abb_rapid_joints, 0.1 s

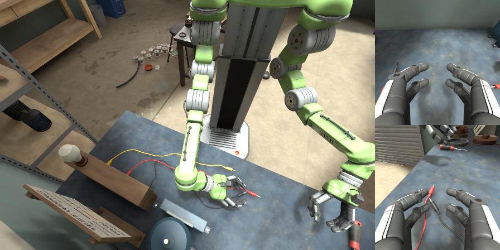R joints -2 25 48 13 94 -107 31, 615 38 859, -4 86 -51, 100 4 -1, 35, tips 18 -25 146, 18 25 146, -18 25 146, -18 -25 147. L joints 26 -14 76 45 63 -80 64, 658 309 909, 76 -29 -58, -36 -93 0, 35, tips 18 26 147, 18 -26 147, -18 -26 146, -18 26 146. Torso joints 629. Base. Camera 793 -118 1594, -53 -14 -84, -20 98 -3
T_ROB_R: MoveAbsJ [-2.0,24.8,47.6,13.5,93.7,-107.3,30.8], vmax, fine, tool0;
T_ROB_R: g_MoveTo 34.7;
T_ROB_R: Set_thumb [18.4,-25.2,146.5];
T_ROB_R: Set_index [18.4,25.5,146.4];
T_ROB_R: Set_middle [-18.4,25.3,146.3];
T_ROB_R: Set_ring [-18.4,-25.3,146.6];
T_ROB_L: MoveAbsJ [25.7,-14.3,76.1,44.7,62.9,-80.3,64.0], vmax, fine, tool0;
T_ROB_L: g_MoveTo 35.3;
T_ROB_L: Set_thumb [18.3,25.6,146.9];
T_ROB_L: Set_index [18.4,-25.7,146.6];
T_ROB_L: Set_middle [-18.4,-25.9,146.4];
T_ROB_L: Set_ring [-18.4,25.9,146.5];
Set_torso [628.5];
Set_base [0.0,0.0,0.0];

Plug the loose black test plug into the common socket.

T_ROB_R: MoveAbsJ [-2.5,33.6,38.1,10.4,94.6,-110.0,26.6], vmax, fine, tool0;
T_ROB_R: g_MoveTo 25.4;
T_ROB_R: Set_thumb [18.4,-20.6,146.5];
T_ROB_R: Set_index [18.4,20.6,146.4];
T_ROB_R: Set_middle [-18.4,21.5,146.3];
T_ROB_R: Set_ring [-18.4,-20.8,146.7];
T_ROB_L: MoveAbsJ [25.7,-14.3,76.0,44.6,62.8,-80.3,64.0], vmax, fine, tool0;
T_ROB_L: g_MoveTo 35.5;
T_ROB_L: Set_thumb [18.3,25.7,146.9];
T_ROB_L: Set_index [18.4,-25.9,146.5];
T_ROB_L: Set_middle [-18.4,-26.0,146.3];
T_ROB_L: Set_ring [-18.4,26.3,146.7];
Set_base [0.0,0.1,0.0];
